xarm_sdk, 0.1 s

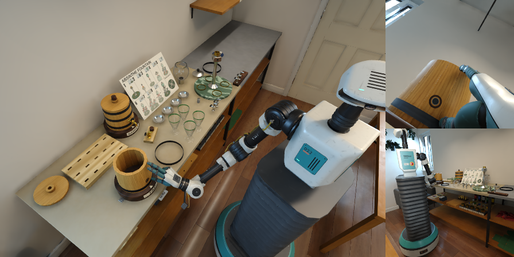R 477 -463 891, 58 -77 -28, 17 -22 96, 96, tips 14 34 126, 27 143 97, 5 153 102, -10 43 56, -21 42 51. Base. Camera 688 74 1857, -44 -51 -74, -78 62 3
arm.set_servo_cartesian([477.0, -463.1, 891.4, 106.1, -0.1, 37.2])
arm.set_gripper_position(850)
arm.move_thumb(13.9, 33.6, 126.3)
arm.move_index(27.0, 143.1, 97.3)
arm.move_middle(4.8, 153.4, 102.0)
arm.move_ring(-10.3, 42.9, 55.7)
arm.move_little(-21.5, 41.7, 50.9)
base.move(0.0, 0.0, 0.0)

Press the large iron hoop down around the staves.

arm.set_servo_cartesian([476.6, -463.6, 895.2, 105.3, -0.1, 37.0])
arm.set_gripper_position(797)
arm.move_thumb(14.1, 43.7, 123.8)
arm.move_index(27.5, 143.0, 97.0)
arm.move_middle(4.7, 153.4, 101.9)
arm.move_ring(-10.1, 42.4, 55.8)
arm.move_little(-21.2, 40.8, 51.1)
